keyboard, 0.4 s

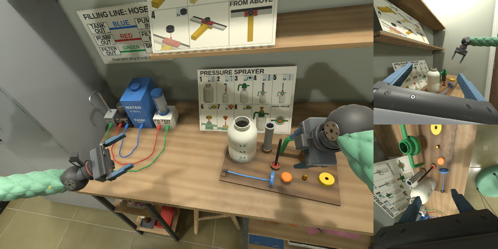R 207 551 349, -19 90 39, -10 37 -92, 74. L -316 546 417, 93 -24 27, 32 20 -93, 110. Base. Camera 842, -14 73 67, 98 19 0

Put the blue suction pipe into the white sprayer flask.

R> d10 f94 w15 k1 e5 j16 L> d20 f32 w38 k15 q13 l3
